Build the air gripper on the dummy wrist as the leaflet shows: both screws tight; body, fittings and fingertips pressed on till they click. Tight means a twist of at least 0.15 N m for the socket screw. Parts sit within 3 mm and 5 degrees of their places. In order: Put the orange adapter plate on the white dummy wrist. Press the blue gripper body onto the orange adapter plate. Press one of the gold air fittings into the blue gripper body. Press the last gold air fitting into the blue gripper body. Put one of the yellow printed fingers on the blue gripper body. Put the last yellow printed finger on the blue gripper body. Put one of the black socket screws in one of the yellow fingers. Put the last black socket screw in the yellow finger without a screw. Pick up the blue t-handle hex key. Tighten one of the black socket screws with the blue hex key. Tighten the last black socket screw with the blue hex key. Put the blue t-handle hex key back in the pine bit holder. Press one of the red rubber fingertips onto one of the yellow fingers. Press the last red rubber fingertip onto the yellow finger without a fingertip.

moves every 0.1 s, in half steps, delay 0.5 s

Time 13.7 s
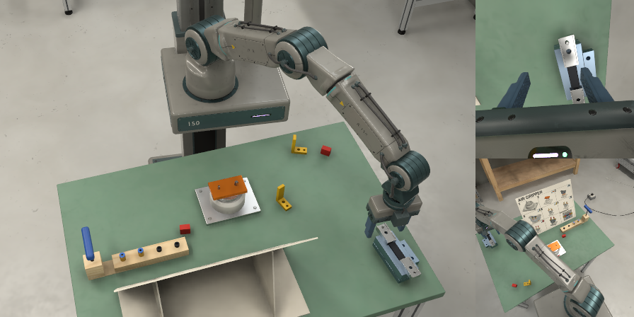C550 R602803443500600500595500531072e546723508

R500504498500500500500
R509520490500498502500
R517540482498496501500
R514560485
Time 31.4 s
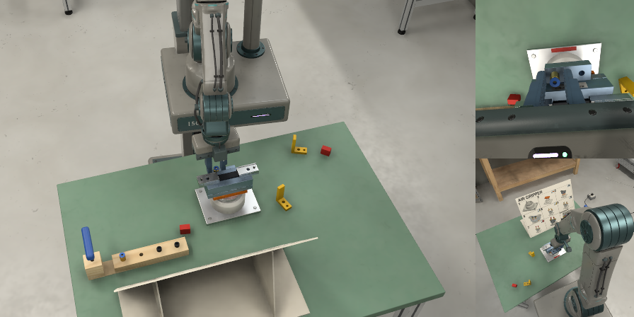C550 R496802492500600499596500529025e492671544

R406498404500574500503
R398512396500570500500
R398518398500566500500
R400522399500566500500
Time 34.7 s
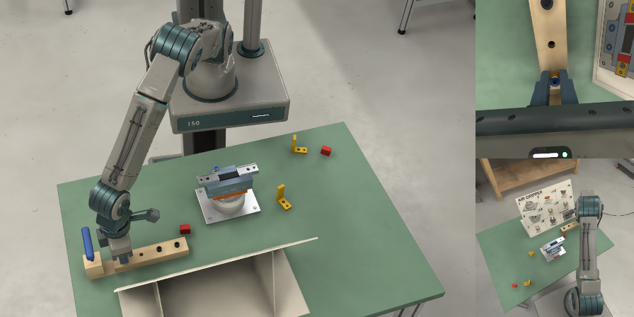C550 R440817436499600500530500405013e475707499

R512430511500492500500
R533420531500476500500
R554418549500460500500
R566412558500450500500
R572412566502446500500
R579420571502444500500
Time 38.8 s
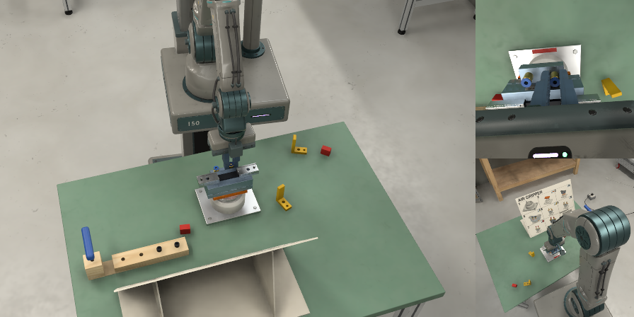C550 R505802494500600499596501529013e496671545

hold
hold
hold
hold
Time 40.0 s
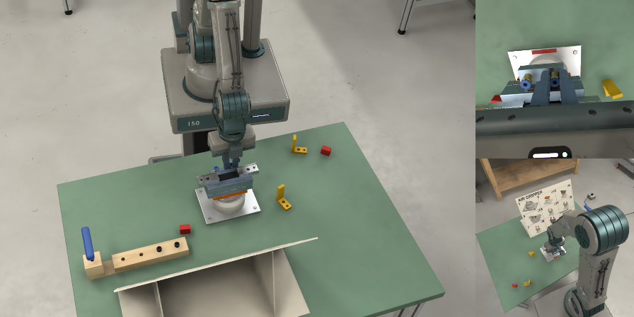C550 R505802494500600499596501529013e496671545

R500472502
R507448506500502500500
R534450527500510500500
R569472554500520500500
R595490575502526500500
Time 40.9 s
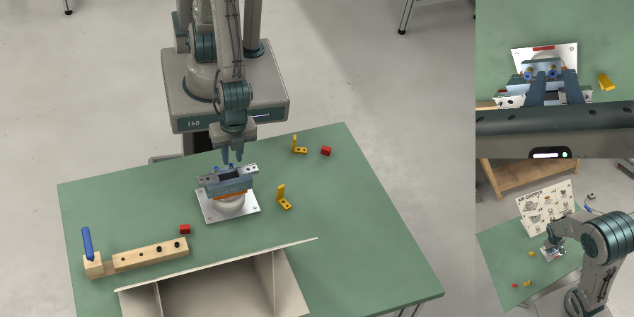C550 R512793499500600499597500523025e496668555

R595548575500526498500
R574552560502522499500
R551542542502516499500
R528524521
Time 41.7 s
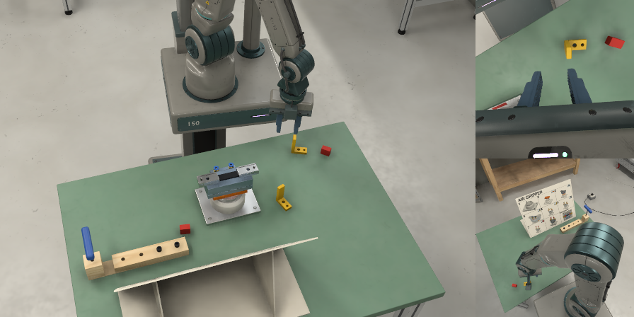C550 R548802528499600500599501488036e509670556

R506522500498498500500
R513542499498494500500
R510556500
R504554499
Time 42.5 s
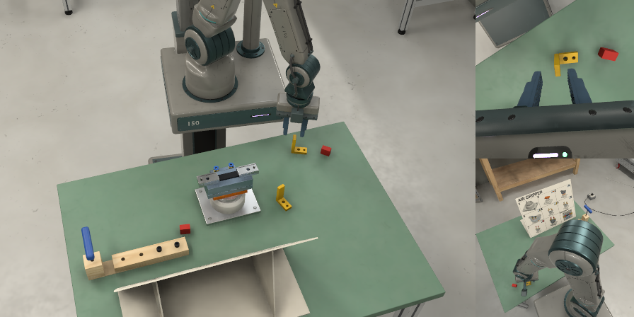C550 R552809529500600500599500489036e517673549

hold
R500500500500500500464
hold
hold
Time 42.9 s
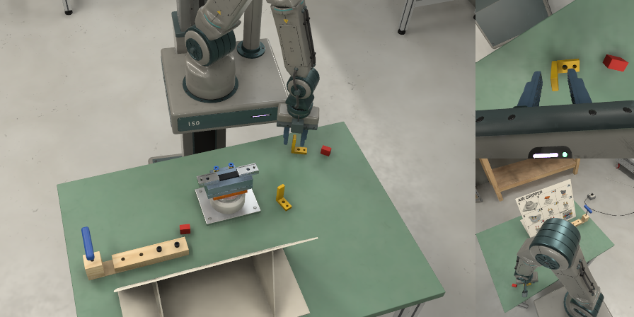C550 R552817530500600500599500489036e523676545

hold
hold
hold
R500490500
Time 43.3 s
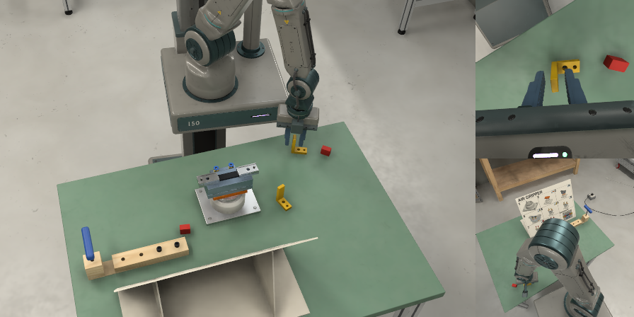C550 R552817530500600499599500489008e523676545

R500472500
R493448494500496500500
R484430483500492500500
R469414466500486500500
R453404447500482500500
R437406431500480500500
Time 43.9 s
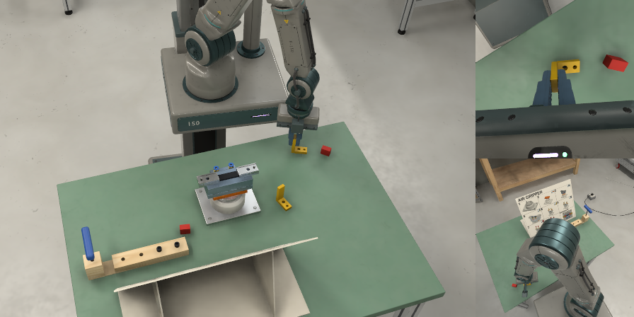C550 R552815530500600499599500489008e521675547

R426418417500480500500
R418434407501480502500
R413444402500480502500
R410456399500480502500
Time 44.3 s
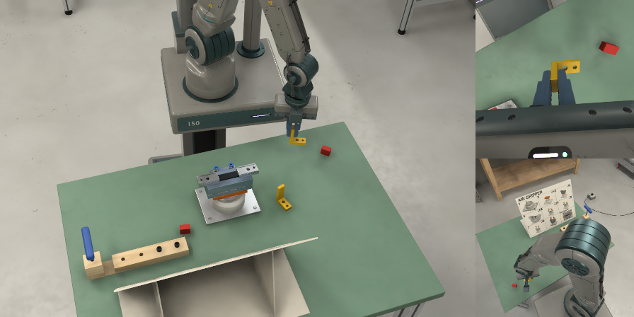C550 R545796522501600499600499499008e505669557

R410470399500478500500
R422492410500478500500
R441514432498478501500
R465520460498484501500
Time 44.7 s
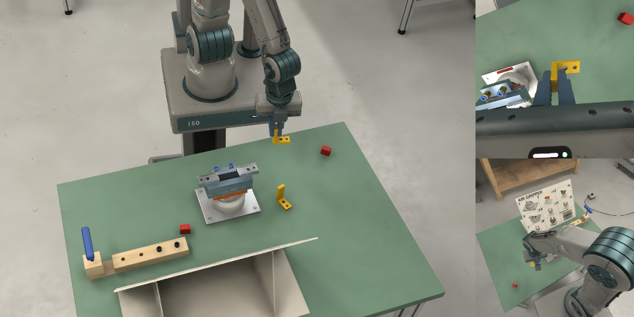C550 R530784506500600500599500512008e497667564

R484514482
R495504495
hold
hold
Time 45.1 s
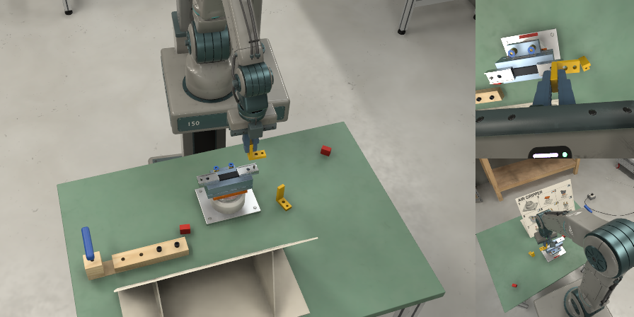C550 R514781488500600500596500526008e495668556

hold
R500504500
R500508500502500500500
R500510500
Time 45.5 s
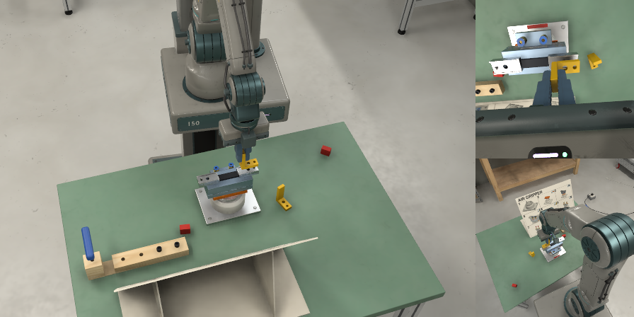C550 R512782486500600499596500530008e495668553

R500508500
R500508500
R500510500
R500510500
R500510500
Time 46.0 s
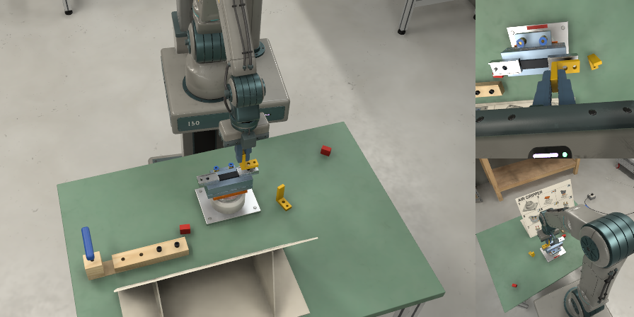C550 R512784486500600500596500530008e496669552

R500510500
R500500500
hold
hold
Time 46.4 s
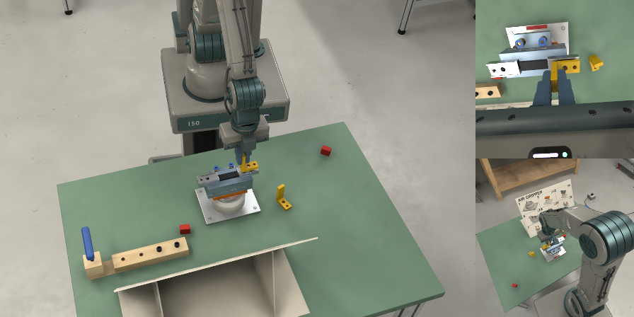C550 R512786486500600500596500530008e496669551

hold
hold
hold
hold
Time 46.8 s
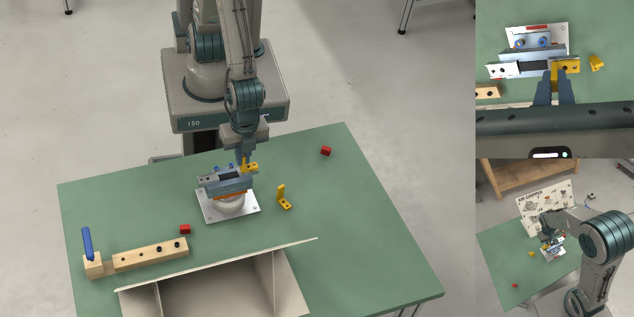C550 R512786486500600500596500530008e496669551

R500504500
R500508500
R500510500
R500500500
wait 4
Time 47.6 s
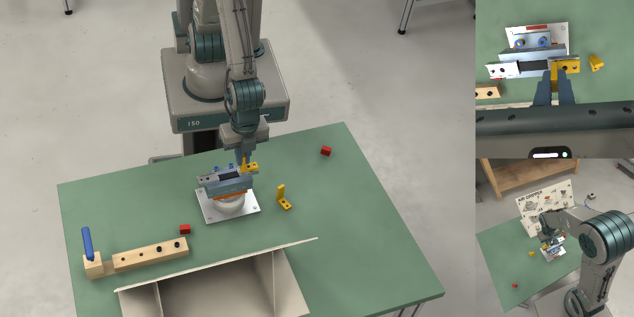C550 R512786486500600500596500530008e496669550

hold
hold
R500500498
R501502496
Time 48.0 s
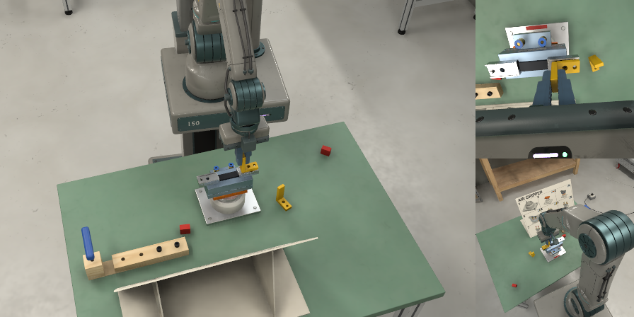C550 R512786486500600500596500530008e496669551

R503502497
R504502499
R504500501
R503500503
R501502504
R499502506
R495500503
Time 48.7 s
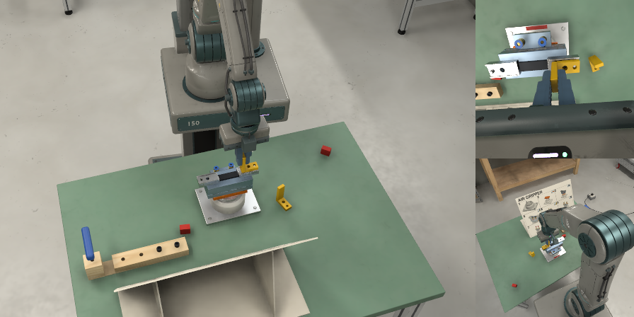C550 R513786486499600500596501530008e496669550

R494500500502500500500
R495502497
R497502495
R500502494
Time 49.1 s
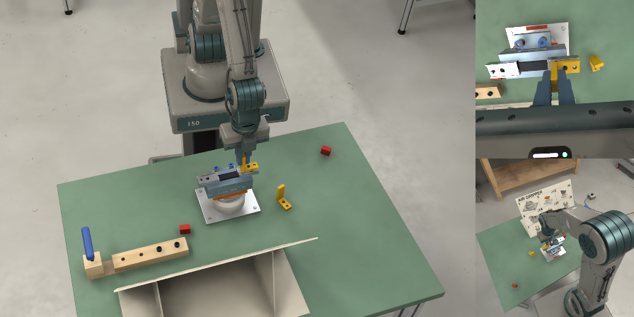C550 R512786486500600499596500529008e496669551

R501502496
R502502499
R502500499
hold
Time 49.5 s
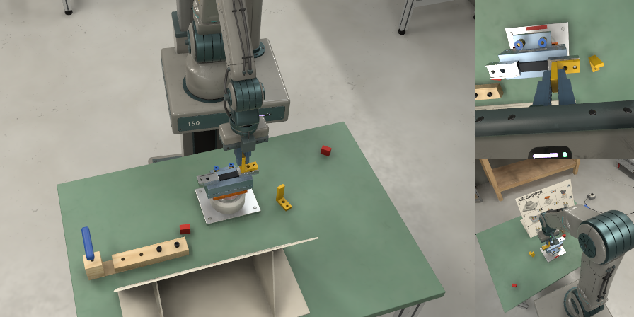C550 R512786486500600501596500529008e496669550

hold
R500500500500500500514
R500500500500500500512
hold
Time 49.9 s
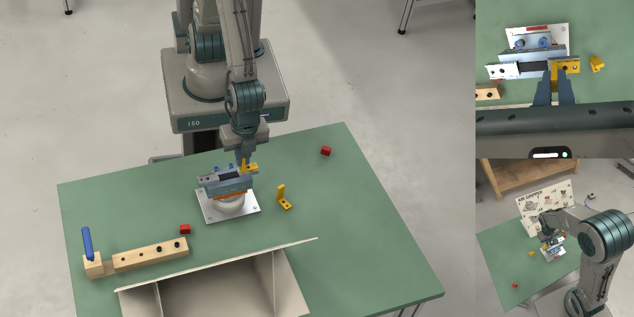C550 R512787486499600501596501529008e496669550

hold
R500492500
R500474500498500500500
R500456500
R502448500
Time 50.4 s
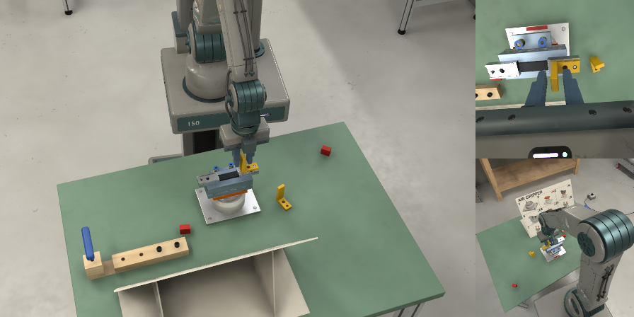C550 R513787486499600501596501529022e496669550

R502452499500492500500
R507466498500474500500
R513478499500454500500
R520490501500436500500
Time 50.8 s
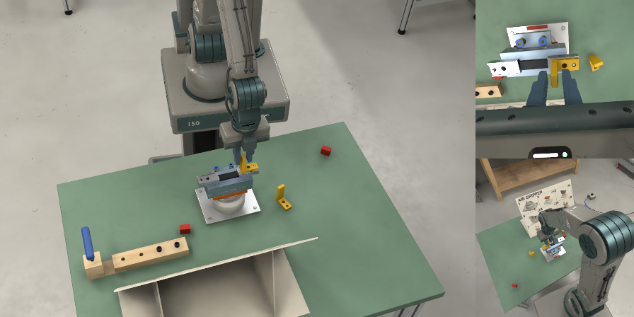C550 R513782486499600500596501529020e496668553

R527496501500426500500
R531506500500422500500
R535518499500422500500
R541532500500424500500
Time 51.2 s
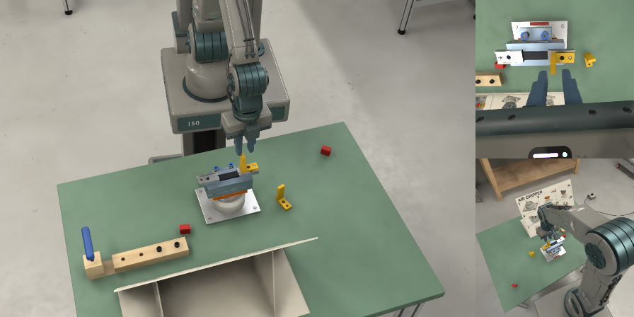C550 R514774486499600500590501544020e495667557

R543542501500424500516
R544550499500424500500
R544556499500422498500
R543562501500422498500
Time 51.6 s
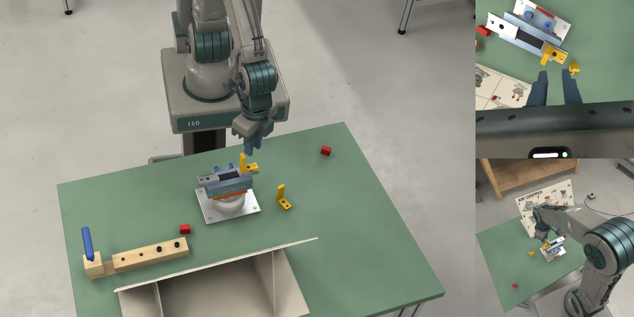C550 R520775486499600499555501583020e496668556

R539566500498424500500
R535570499498426500500
R531566500500432500500
R523554500500446498500
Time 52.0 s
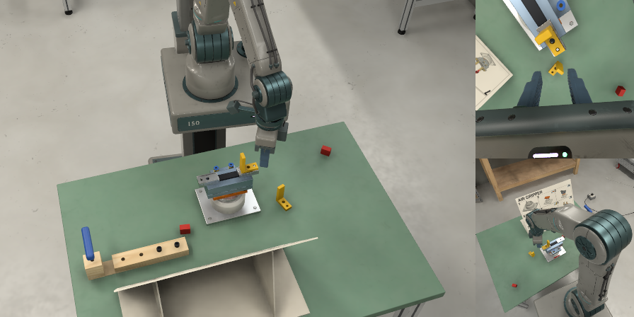C550 R529785485500600499505501600036e499670547

R516536500500464498500
R506518501
hold
hold
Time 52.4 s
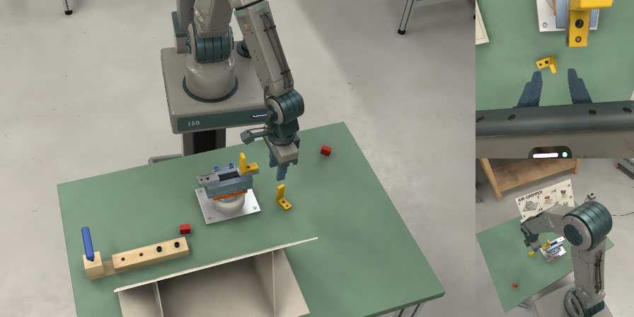C550 R537800485500600499451500587036e502675535

hold
R502522499
R507544498
R507558498
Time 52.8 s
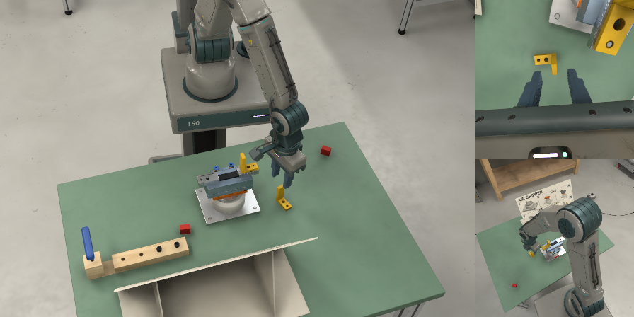C550 R538804485500600500441501581036e502678531

R502554499498500500500
R500540500
R500524500
R500510500
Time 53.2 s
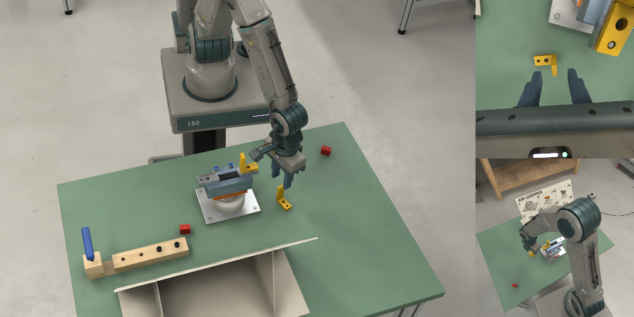C550 R539808485500600500442501581036e504680528

hold
hold
hold
R500500498500500500464
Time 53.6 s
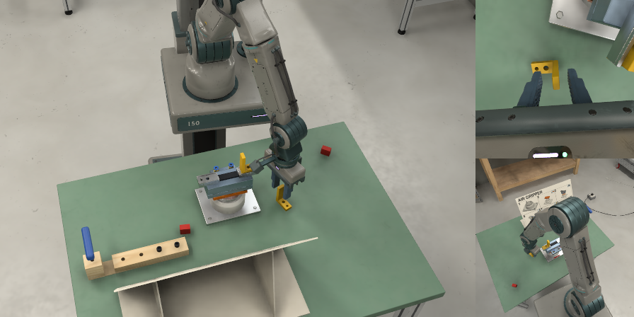C550 R539817485501600499441501581036e507684522

hold
R500500500
hold
hold
hold
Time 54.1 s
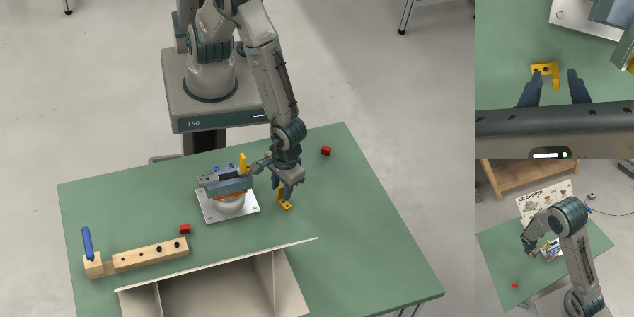C550 R539817485501600499441501581035e507684522

R500496500
R500480500
R498460500500504500500
R492438500500520500500
R482424498500540500500
R471408491500560500500
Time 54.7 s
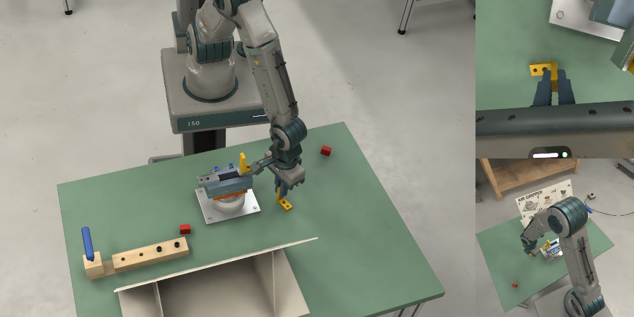C550 R539817485501600499441501581008e507684522

R459402482502574499500
R448408468502580499500
R438424458502580500500
R430442451500578500500
